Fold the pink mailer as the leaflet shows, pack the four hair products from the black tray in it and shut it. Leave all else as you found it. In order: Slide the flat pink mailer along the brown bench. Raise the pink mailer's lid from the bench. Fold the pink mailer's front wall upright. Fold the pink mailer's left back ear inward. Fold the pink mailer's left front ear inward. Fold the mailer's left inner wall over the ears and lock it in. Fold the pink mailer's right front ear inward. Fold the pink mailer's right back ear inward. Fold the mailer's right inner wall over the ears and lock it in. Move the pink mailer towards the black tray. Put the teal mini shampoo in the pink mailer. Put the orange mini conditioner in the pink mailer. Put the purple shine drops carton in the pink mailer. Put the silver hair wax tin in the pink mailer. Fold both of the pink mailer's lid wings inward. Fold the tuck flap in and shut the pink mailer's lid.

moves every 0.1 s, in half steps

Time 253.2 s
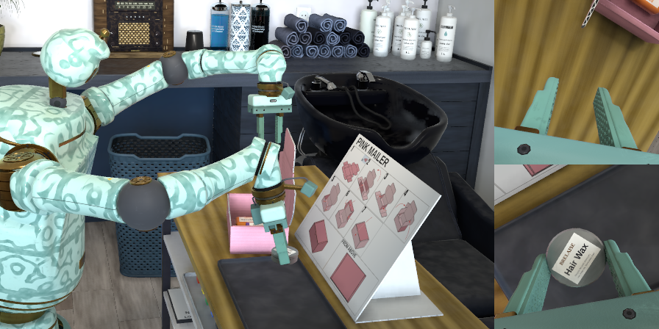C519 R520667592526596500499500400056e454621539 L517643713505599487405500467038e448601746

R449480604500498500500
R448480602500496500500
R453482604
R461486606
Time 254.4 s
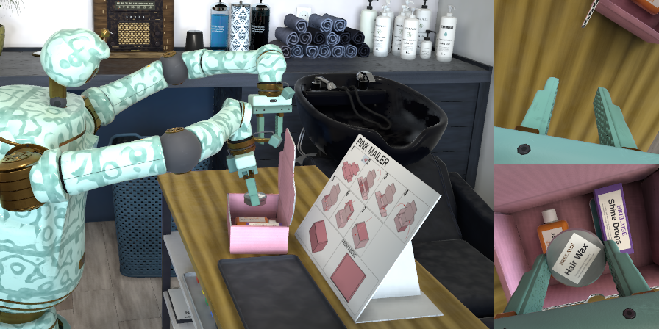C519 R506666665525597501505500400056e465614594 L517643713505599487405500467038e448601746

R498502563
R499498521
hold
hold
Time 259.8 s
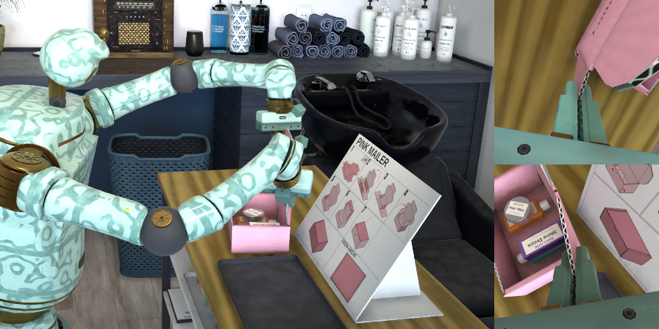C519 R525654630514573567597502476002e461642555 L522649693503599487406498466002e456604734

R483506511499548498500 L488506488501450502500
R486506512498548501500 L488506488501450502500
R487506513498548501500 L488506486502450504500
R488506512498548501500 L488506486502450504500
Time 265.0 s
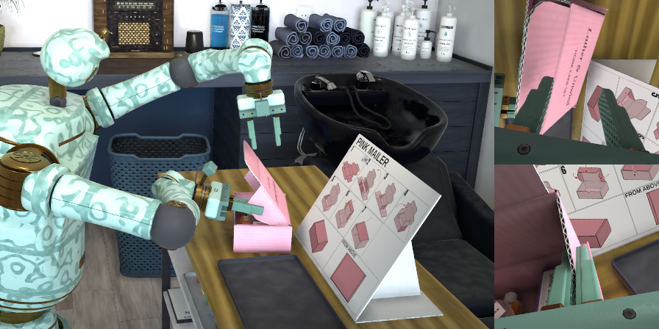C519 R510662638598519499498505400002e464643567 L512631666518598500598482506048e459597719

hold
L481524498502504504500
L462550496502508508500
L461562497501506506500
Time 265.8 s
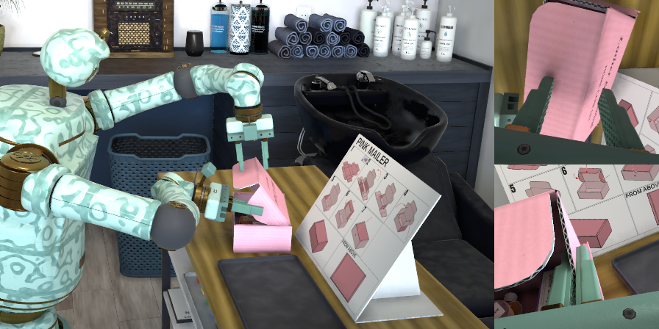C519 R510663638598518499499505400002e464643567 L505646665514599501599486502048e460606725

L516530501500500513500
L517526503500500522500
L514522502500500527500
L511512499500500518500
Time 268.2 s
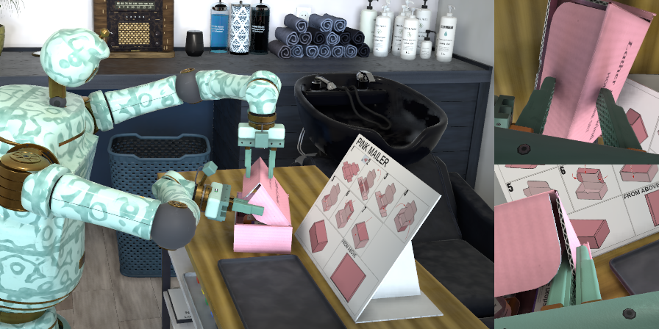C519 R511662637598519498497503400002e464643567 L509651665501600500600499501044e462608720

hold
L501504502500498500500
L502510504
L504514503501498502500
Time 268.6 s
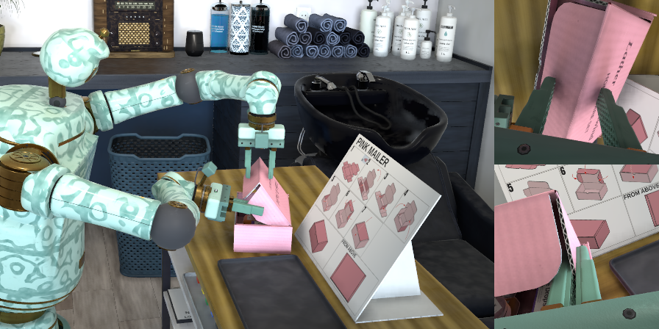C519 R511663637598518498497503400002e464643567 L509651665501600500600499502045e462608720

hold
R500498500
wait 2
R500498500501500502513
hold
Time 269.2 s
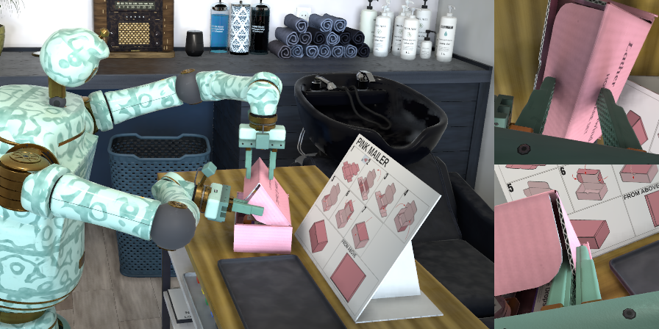C519 R511663637598518498497503400002e464643567 L509651665500600500600500502045e462608719

hold
hold
R490496503501498502500
R470494502501496502500
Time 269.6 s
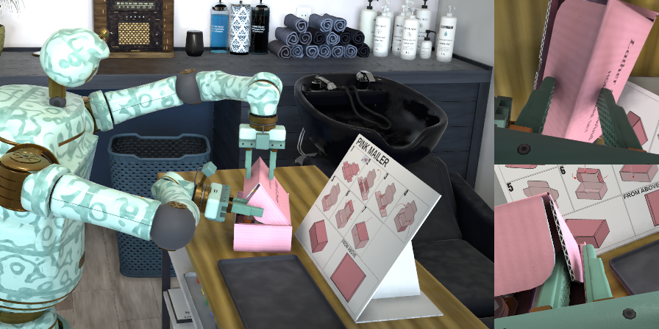C519 R510663637598519498498503400015e464644567 L509651665499600500600501502046e462608719

R450490503498492501500e495514494
R442490504496492500500e496516496
R450494494496494502500
R470500470498498505500
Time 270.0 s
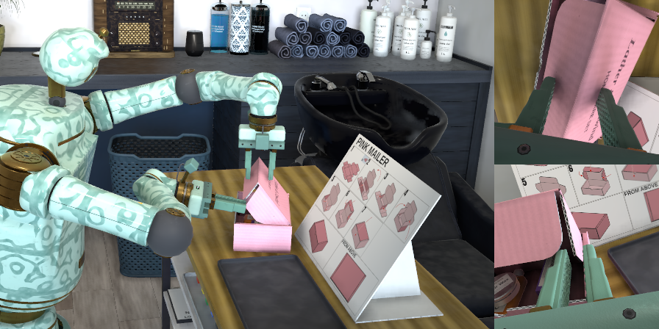C519 R500661637598519503503501400015e463647565 L509652665500600500600500502045e462608719

R486502449499500507500
R492500444501502506500e487490446
R495500453500504504500e489488456
R497500477499502503500e494494479
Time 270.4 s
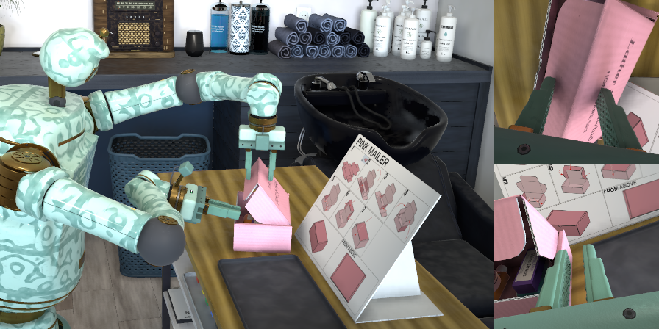C519 R497661626597523503502501400015e460646554 L509652665500600500600500502045e462608719

R499500494
hold
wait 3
R502500499
hold
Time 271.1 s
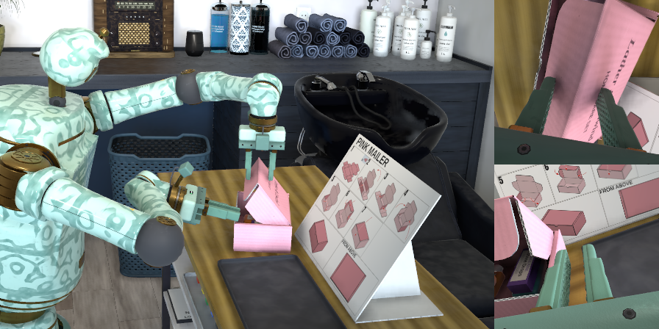C519 R497661625597524502502501400015e460646553 L509652665500600500600500502045e463608719

R502500499
hold
R500500500
L500504500501500497495
L496512500501500488500
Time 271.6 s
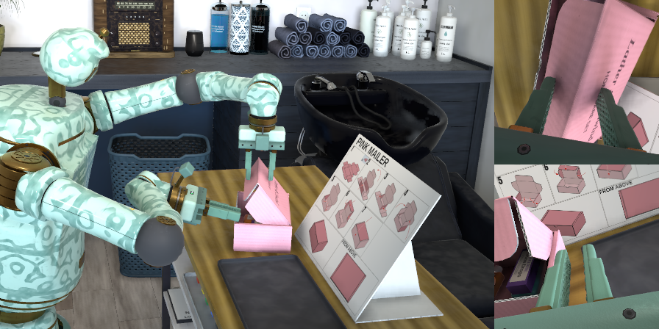C519 R497661625597524502502501400015e460646553 L509652665500600500600500502045e462609720

L487522500499498476500
L485524501498498474500
L492514502500500487500
R500500500
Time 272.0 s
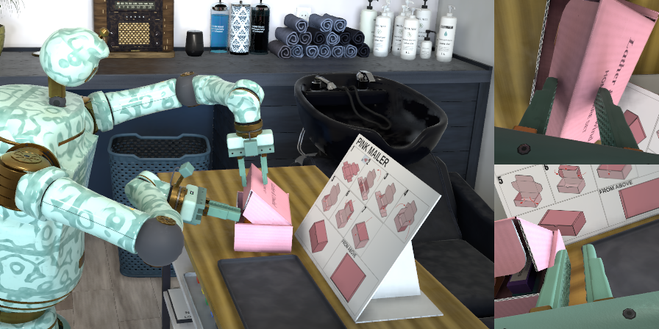C519 R497661625597524502502501400015e460646553 L507656665515599500599485503041e461612726

L501502502500500500500
hold
L500500500
hold
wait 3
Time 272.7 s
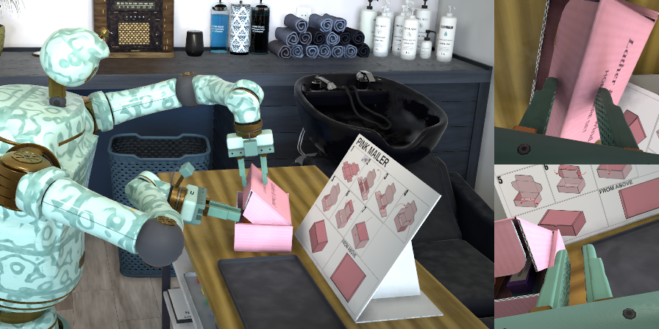C519 R497661625597524502502501400015e460646553 L507656665516599500599484502040e461612727

L498502501501500497500
L494510501501500488500
L489518501499500480500
L487524502499500476500
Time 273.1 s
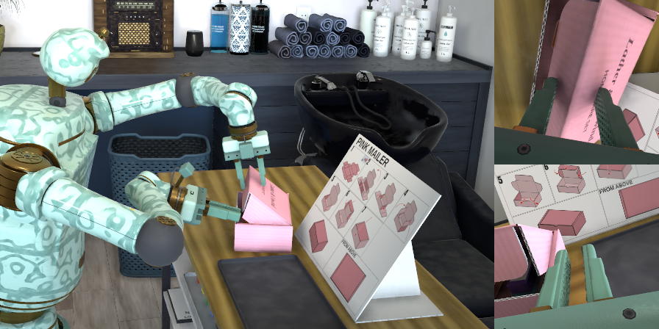C519 R497661625597524502502501400015e460646553 L506657665524597500597476502040e461613729

L486526503499500476500
L487526502499500476500
L487524500501500479500
L484520499500502500500
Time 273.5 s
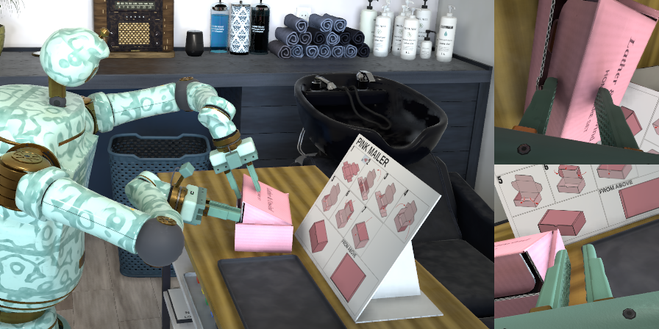C519 R497661625597524502502501400015e460646553 L503663665542591500591458502041e459617734

L480514501499504525510
L481512503501504538500
L482510500501504538509
L478506500501502538500
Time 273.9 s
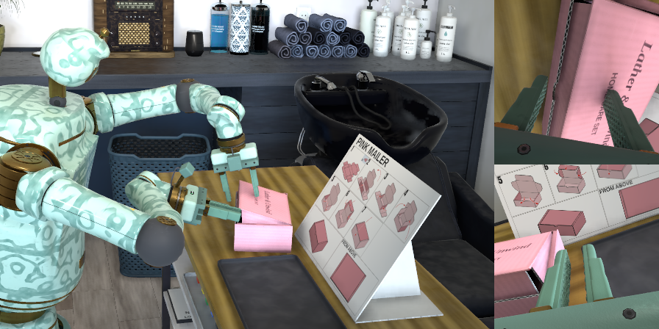C519 R497661625597524502502501400015e460646553 L499665665520598499598480499060e460618732

L478502500502500535515
L487500500502500521500
L496500500
L496510500500500504500
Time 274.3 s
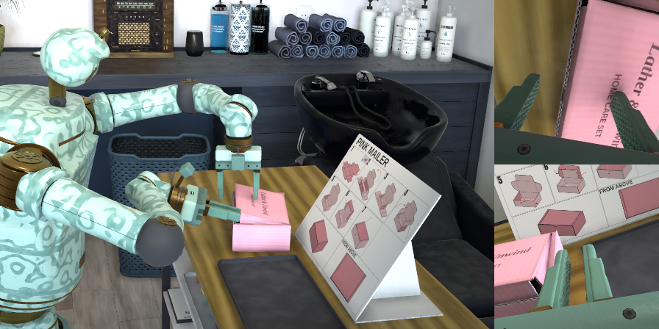C519 R497661625597524502502501400015e460646553 L497666665504600500600496499075e461617729

L496522500499500507500
L498526501
L498526501
L500526500
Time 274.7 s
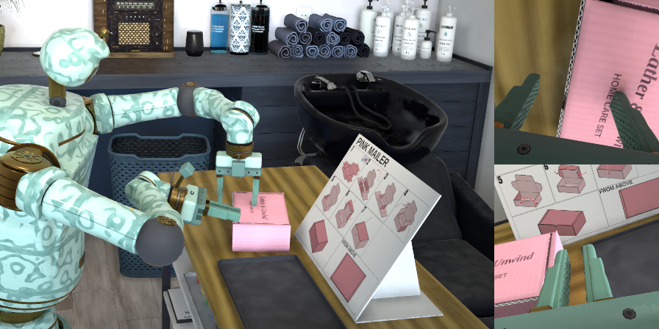C519 R497661625597524502502501400015e460646553 L496670665501600500600499499075e462620729

L500524500501500502500
L500524500
hold
hold
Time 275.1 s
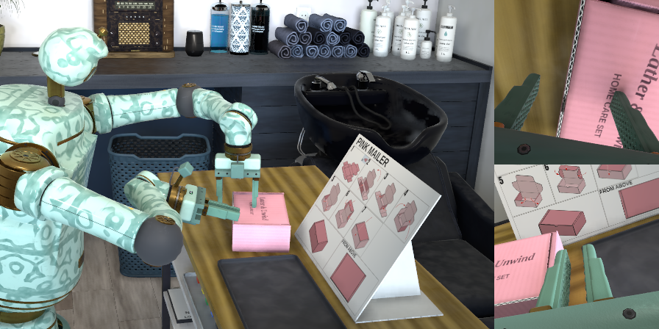C519 R496661625597524502502501400015e460646553 L496671665503600500600497499074e462621730

hold
R504494489 L500498500
R505486478500500500540 L499474503501500506536
R502482472500500500540 L493446513500500504500
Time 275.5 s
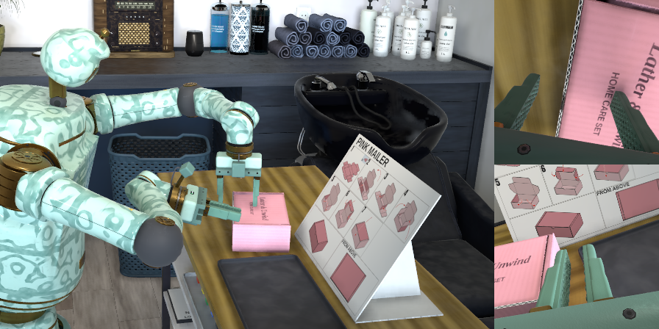C519 R497660623597524502502501400015e459645551 L497670665502600500600498499075e462619729

R498482474500500500540 L483430524
R498482474500500500540 L481430529
R501486475500500500540e491478473 L484438526
R501492484500500500520 L489460514
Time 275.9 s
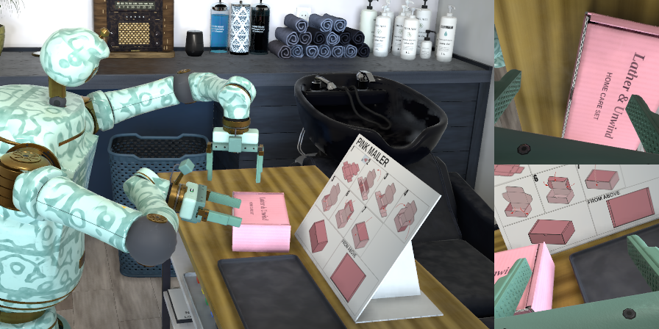C519 R497656617597524503502500400100e457640544 L493654671500600500600500498110e458610734

R500496496 L496486504
hold
hold
hold
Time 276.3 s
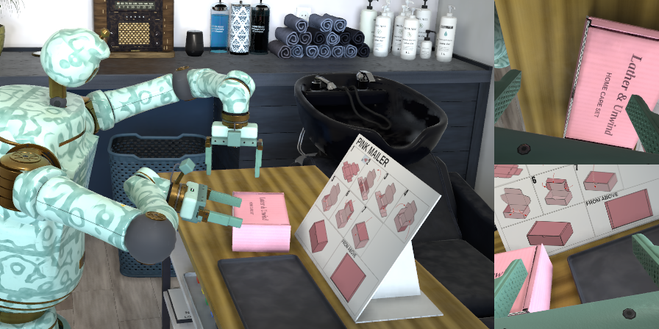C519 R497656616597524503503500400110e457640544 L493652672500600500600500499110e458609734

hold
hold
R496500500
hold
R498498501
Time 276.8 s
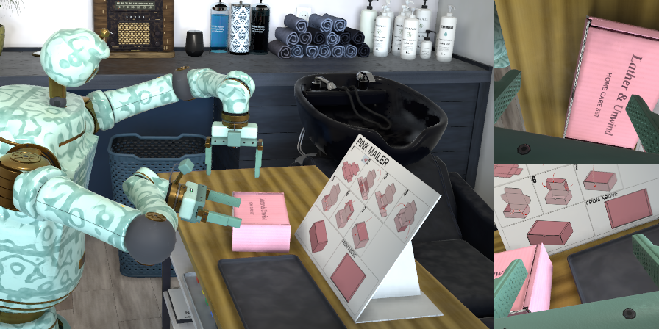C519 R497656616597524503503500400110e457640544 L493653672500600500600500499110e458609734

hold
hold
hold
hold
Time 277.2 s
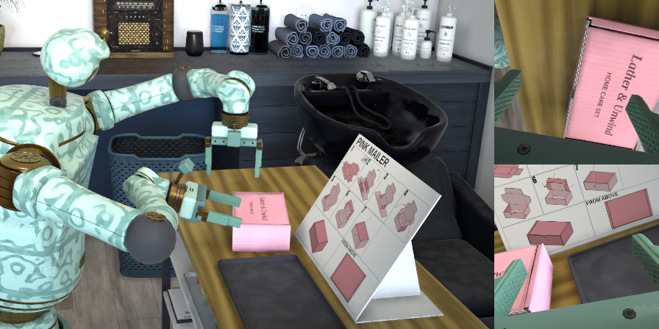C519 R497656616597524503503500400110e457640544 L493653672500600500600500499110e458609734

hold
hold
hold
hold
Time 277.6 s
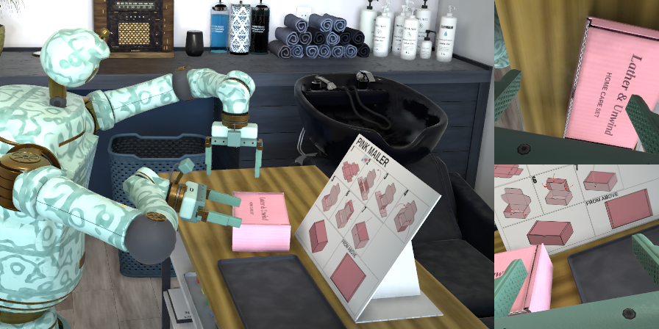C519 R497656616597524503503500400110e457640544 L493653672500600500600500499110e458609734

done
